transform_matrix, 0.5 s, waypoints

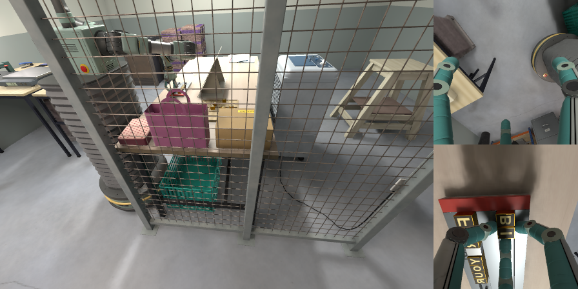R 384 -315 35, 0 0 -100, 49 87 0, 23, tips 0 -22 147, 19 12 147, -11 6 145. L 468 414 270, 0 0 -100, 0 -100 0, 142, tips 0 82 147, 71 -41 147, -71 -41 147. Base. Camera -905 -906 579, 76 16 -63, 17 -98 -5
right matrix: -0.870 0.492 0.003 0.384 0.492 0.870 0.003 -0.315 -0.001 0.004 -1.000 0.035; gripper: 0.023; thumb: 0.000 -0.022 0.147; index: 0.019 0.012 0.147; middle: -0.011 0.006 0.145
left matrix: 1.000 -0.002 -0.004 0.468 -0.002 -1.000 0.002 0.414 -0.004 -0.002 -1.000 0.270; gripper: 0.142; thumb: 0.000 0.082 0.147; index: 0.071 -0.041 0.147; middle: -0.071 -0.041 0.147
base: 0.000 0.000 0.000

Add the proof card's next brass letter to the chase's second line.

right matrix: -0.870 0.492 -0.003 0.384 0.492 0.870 -0.003 -0.315 0.002 -0.004 -1.000 0.035; gripper: 0.039; thumb: 0.000 -0.028 0.147; index: 0.025 0.014 0.147; middle: -0.022 0.013 0.147
left matrix: 1.000 -0.002 -0.004 0.467 -0.002 -1.000 0.003 0.414 -0.004 -0.003 -1.000 0.270
